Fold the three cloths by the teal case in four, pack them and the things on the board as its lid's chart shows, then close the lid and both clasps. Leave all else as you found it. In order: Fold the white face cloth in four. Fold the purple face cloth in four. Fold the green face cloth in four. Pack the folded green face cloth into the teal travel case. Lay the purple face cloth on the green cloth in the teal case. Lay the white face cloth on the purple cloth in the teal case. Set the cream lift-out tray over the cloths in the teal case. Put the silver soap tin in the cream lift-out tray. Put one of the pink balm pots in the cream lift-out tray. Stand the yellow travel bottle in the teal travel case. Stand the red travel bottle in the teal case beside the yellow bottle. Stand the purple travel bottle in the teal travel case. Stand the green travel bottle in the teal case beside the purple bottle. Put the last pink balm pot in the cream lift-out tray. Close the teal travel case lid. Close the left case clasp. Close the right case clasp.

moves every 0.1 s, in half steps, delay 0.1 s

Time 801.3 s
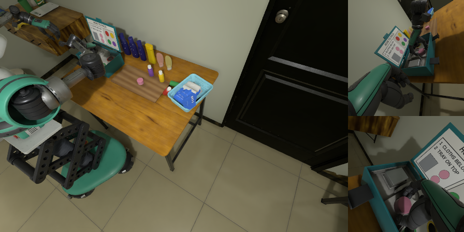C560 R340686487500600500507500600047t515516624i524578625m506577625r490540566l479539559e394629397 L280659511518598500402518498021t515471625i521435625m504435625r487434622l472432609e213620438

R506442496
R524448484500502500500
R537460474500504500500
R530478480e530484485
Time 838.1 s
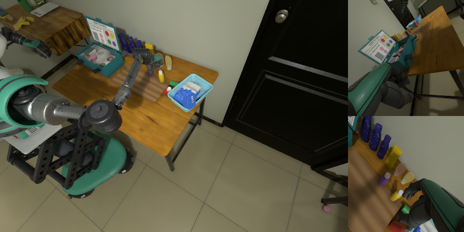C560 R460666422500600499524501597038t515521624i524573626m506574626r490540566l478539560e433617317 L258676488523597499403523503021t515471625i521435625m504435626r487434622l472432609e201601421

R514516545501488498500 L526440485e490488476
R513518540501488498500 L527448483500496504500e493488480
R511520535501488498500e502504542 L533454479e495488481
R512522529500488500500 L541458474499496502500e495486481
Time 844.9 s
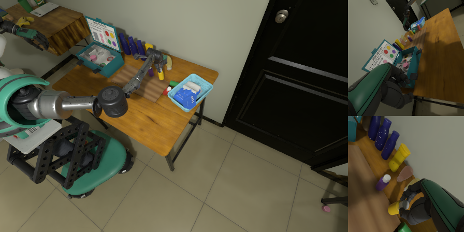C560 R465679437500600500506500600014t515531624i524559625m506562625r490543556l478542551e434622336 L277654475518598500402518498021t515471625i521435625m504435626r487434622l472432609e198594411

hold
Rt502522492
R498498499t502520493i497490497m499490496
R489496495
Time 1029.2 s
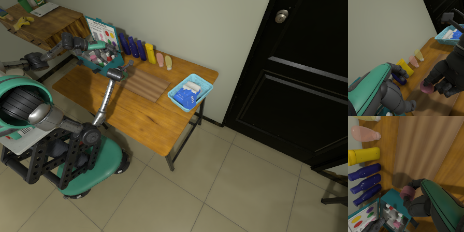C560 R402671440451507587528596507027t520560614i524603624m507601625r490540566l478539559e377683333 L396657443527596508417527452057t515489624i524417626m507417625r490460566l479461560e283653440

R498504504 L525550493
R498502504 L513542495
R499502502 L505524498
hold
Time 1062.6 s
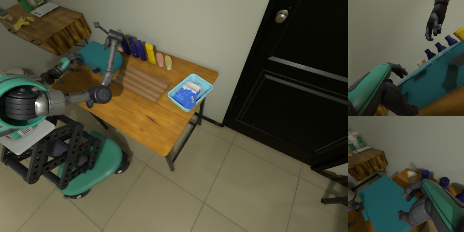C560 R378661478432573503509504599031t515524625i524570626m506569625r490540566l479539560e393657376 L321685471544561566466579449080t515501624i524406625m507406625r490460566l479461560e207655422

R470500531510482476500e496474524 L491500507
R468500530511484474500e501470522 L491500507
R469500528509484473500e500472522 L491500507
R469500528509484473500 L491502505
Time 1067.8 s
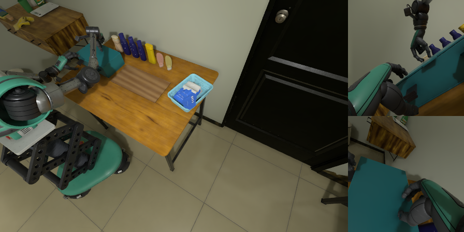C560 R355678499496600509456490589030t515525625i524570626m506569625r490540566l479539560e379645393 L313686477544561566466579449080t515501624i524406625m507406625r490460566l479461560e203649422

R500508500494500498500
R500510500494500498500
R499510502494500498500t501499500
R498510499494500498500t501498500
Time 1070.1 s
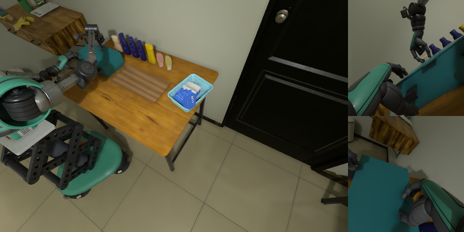C560 R355679499499600502456498590030t514525624i524570626m506569625r490540566l479539560e379639396 L314686479544561566466579449080t515501624i524406625m507406625r490460566l479461560e203650423

L508498512
L506498511
L505500513
L506500511
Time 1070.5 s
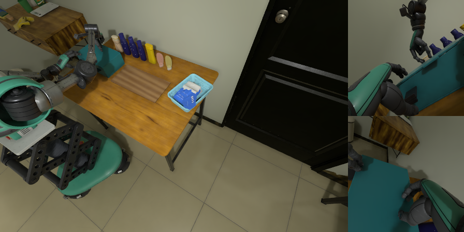C560 R355678499499600502456498590030t514525625i524570626m506569625r490540566l479539560e379639396 L315686481544561566466579449080t515501624i524406625m507406625r490460566l479461560e205651423

L508498512
Rt504495501 L508496512498500499500
Rt504495500 L506494511
L506492511
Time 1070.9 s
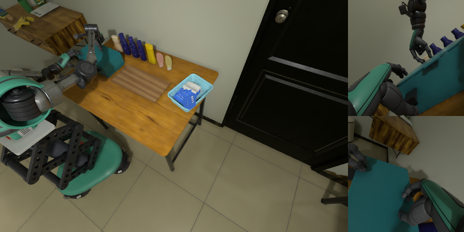C560 R355678499499600502456498590030t514525625i524570626m506569625r490540566l479539560e379639396 L317685483544562565466579449083t515504624i524406625m507406625r490460566l479461560e206652424

L507492509t500495501
Rt504495501 L505490509t500493501
L505486509t500491501
L503484508t501489502
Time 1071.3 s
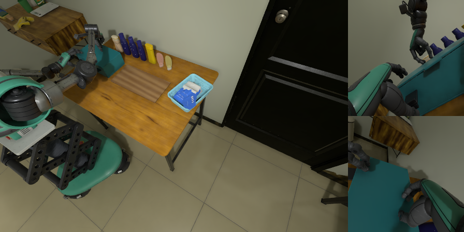C560 R355679499499600502456498590030t514525624i524570626m506569625r490540566l479539560e379639396 L317684484544562565466578448087t515508623i524406625m507406625r490460566l479461560e206652424

R501502503500500500500 L501504503500500500500t501487502
Lt501486502
Rt503496501 Lt500494500
Rt501499501 Lt499503500
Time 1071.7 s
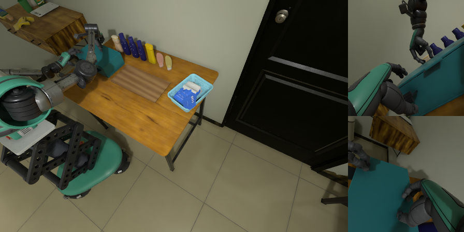C560 R355678500500600502456498590034t518521625i524570626m506569625r490540566l479539560e379639396 L317685484544563564465578448075t516496625i524406625m507406625r490460566l479461560e206652424

Rt499500500 Lt499505499
Rt499501500
R500506500
R500512500t499502500 Lt500501500
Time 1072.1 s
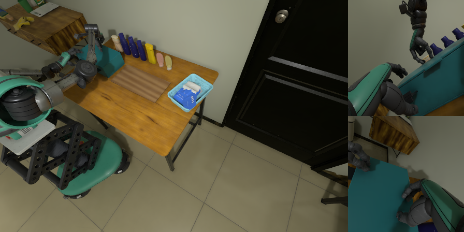C560 R355678500499600502456498590033t517521625i524570626m506569625r490540566l479539560e379639396 L317684484544562565466578448079t515500624i524406625m507406625r490460566l479461560e206652424

R500516500t498502500
R500518500t498503500
R502520501
R502522501t498504499
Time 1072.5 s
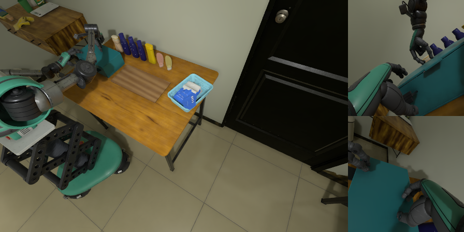C560 R355678500499600502456498590033t516522625i524570626m506569625r490540566l479539560e378639396 L317684484544562565466578448080t515501624i524406625m507406625r490460566l479461560e206652424

hold
R504524502t498504499
Rt498505500
Rt498505500
L501502503
Rt498506500
Rt497506499
hold
Rt497506499
Rt497507499
hold
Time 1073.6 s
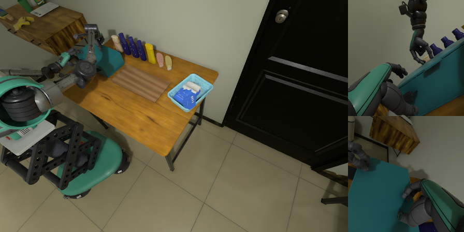C560 R355679499500600501456499590032t516523624i524570626m506569625r490540566l479539560e378639396 L317684483544562565466578448080t515501624i524406625m507406625r490460566l479461560e206652424

hold
L500498504
Rt497508499 L500496504
Rt496508499 L500492504
L502490505502500501500
Rt497508499 L502490505
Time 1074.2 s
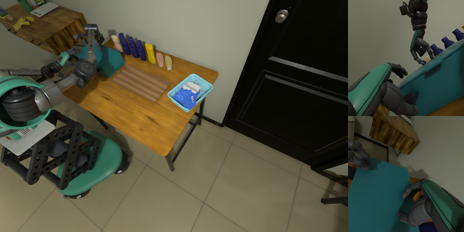C560 R355679499500600501456499590031t515523624i524570626m506569625r490540566l479539560e378639396 L317683483544562565466578448080t515501624i524406625m507406625r490460566l479461560e206651424

L500490504
L500490504
Rt499502500 L502490505
Ri500499499 L503490503t500499500
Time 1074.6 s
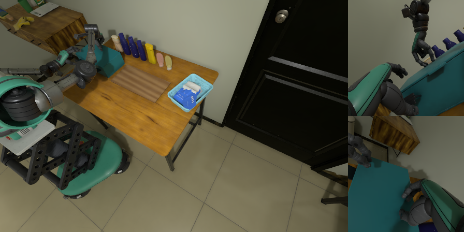C560 R355679499500600502456498590026t513528624i524570626m506569625r490540566l479539560e378639396 L317681484544562565465579449080t515501624i524406625m507406625r490460566l479461560e205650425

Rt499501501 L501490503
Rt500500501 L500490504
R502524501t500499501 L502490505
Rt500498500 L504490506
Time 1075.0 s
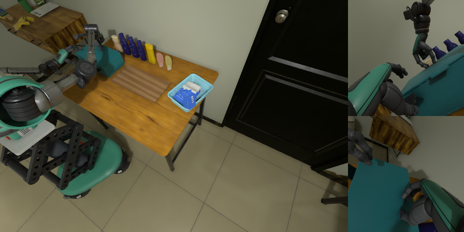C560 R355679499500600502456498590026t514528624i524569625m506569625r490540566l479539560e378639396 L317678484544562565465579449080t515501624i524406625m507406625r490460566l479461560e205649425

L503492508
Rt501497501i500501501 L505492509
Rt501497501 L505494509
Rt502496501 L506496507
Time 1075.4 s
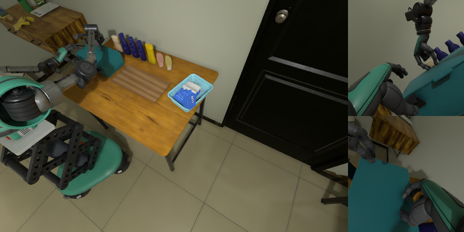C560 R355679500500600502456498590027t513528624i524569625m506569625r490540566l479539560e378639396 L318676485544562565465579449080t515501624i524406625m507406625r490460566l479461560e205649426

R504524502t502495501 L504498506
hold
Rt502494502
hold
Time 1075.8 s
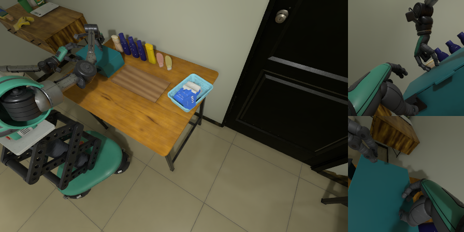C560 R355679500500600502456498590028t514527624i524570626m506569625r490540566l479539560e378639396 L318675486544562565465579449080t515501624i524406625m507406625r490460566l479461560e206649426

hold
Rt502493501
L500504504
Rt503492501 Lt501499501
L502504505t500500501
Lt500501500
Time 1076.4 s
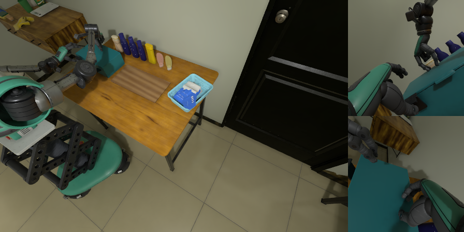C560 R355679500500600502456498590028t515526624i524570626m506569625r490540566l479539560e378639396 L318675486544562565465579449080t515501625i524406625m507406625r490460566l479461560e206649426

Rt503492502 L501502503t500500499
Rt503491502
hold
L501500503
Rt503490502 L503498503
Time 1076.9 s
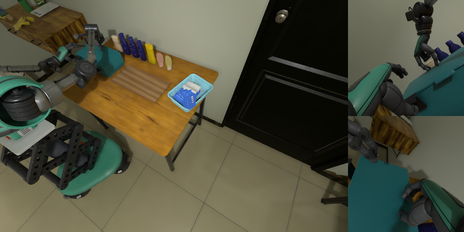C560 R355679500500600502456498590029t515526624i524570626m506569625r490540566l479539560e378639396 L318675486544562565465579449080t515501624i524406625m507406625r490460566l479461560e206649426

L504494506
L504494506
Rt503489502 L504494506t500500501
L507496505
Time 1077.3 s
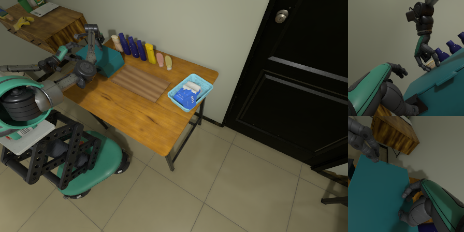C560 R355679500500600502456498590029t515526624i524570626m506569625r490540566l479539560e378639396 L319674487544562565465579449080t515501624i524406625m507406625r490460566l479461560e206649426

L506496507
Rt503489502 L505498509t500498500
L505498509
Rt503488502 L505500509t500499500
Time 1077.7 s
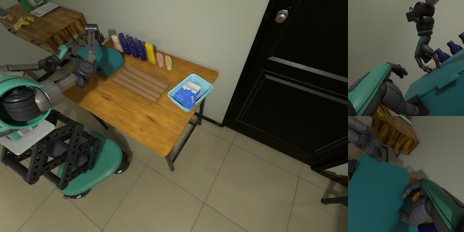C560 R355679500500600502455498590029t515526624i524570626m506569625r490540566l479539560e378639396 L320673488544562565465579449080t515501625i524406625m507406625r490460566l479461560e207649427

L505500509
L507500509
L507500509
Rt503487502 L507502509
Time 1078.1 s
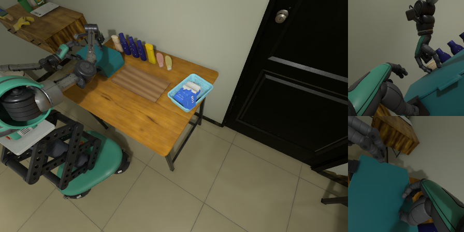C560 R355678500500600502455498590029t515525624i524570626m506569625r490540566l479539560e378639396 L320673489544562565465579449082t515503624i524406625m507406625r490460566l479461560e208650427

hold
Rt504487501 L504502506t500495501
L504502506t500494501
Lt500493501
Rt504486502 L504502506501500498500t501492501
Rt504486502
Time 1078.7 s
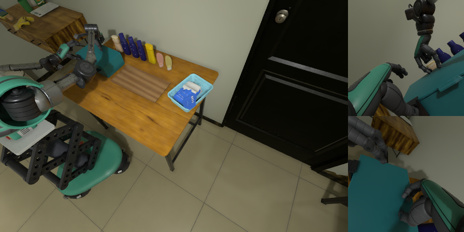C560 R354678500500600502455498590029t514525624i524570626m506569625r490540566l479539560e378639396 L321673489544562565465578448083t514504624i524406625m507406625r490460566l479461560e208650428

Lt502491501
R503526497
Rt504488501 L503502508t502490501
Lt502490501
Rt504491501 L505500509t502489501
